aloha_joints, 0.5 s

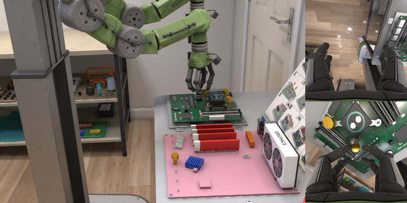R joints -40 4 35 60 139 119 -50, 441 99 69, 4 2 -100, -65 -76 -4, 29, tips 18 -22 147, 18 23 147, -18 22 146, -18 -23 146. L joints 24 -14 55 75 69 -158 142, 435 356 168, 0 0 -100, 13 -99 0, 126, tips 18 74 147, 18 -74 147, -18 -74 147, -18 74 147. Torso joints 784. Base. Camera 368 -1186 588, -8 91 -41, 100 7 -4
[0.420, -0.241, 0.961, 1.308, 1.196, -2.753, 2.479, 1.00, 0.018, 0.074, 0.147, 0.018, -0.074, 0.147, -0.018, -0.074, 0.147, -0.018, 0.074, 0.147, -0.696, 0.078, 0.607, 1.041, 2.425, 2.076, -0.877, 0.23, 0.018, -0.022, 0.147, 0.018, 0.023, 0.147, -0.018, 0.022, 0.146, -0.018, -0.023, 0.146, 0.784, 0.000, 0.000, 0.000]

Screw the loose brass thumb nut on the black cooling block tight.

[0.420, -0.240, 0.960, 1.308, 1.195, -2.752, 2.479, 1.00, 0.018, 0.074, 0.147, 0.018, -0.074, 0.147, -0.018, -0.074, 0.147, -0.018, 0.074, 0.147, -0.659, -0.010, 0.758, 0.952, 2.442, 2.068, -2.073, 0.23, 0.018, -0.021, 0.147, 0.018, 0.023, 0.147, -0.018, 0.022, 0.146, -0.018, -0.023, 0.146, 0.784, 0.000, 0.000, 0.000]
